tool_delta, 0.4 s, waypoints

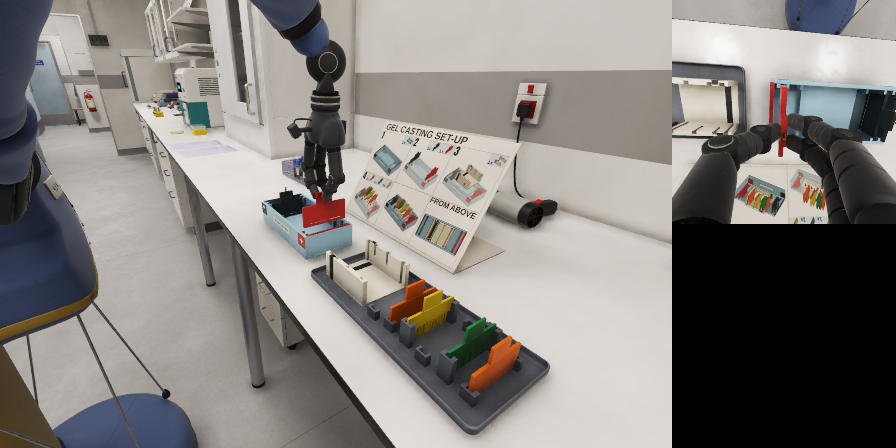R -29 243 706, -4 100 5, -53 -6 84, 2, tips 0 -13 176, 15 11 178, -15 11 178. Base. Camera 397, 0 42 91, 100 1 0

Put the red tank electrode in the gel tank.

R500500506499500500498t500517492i500487494m500487494 B500500500
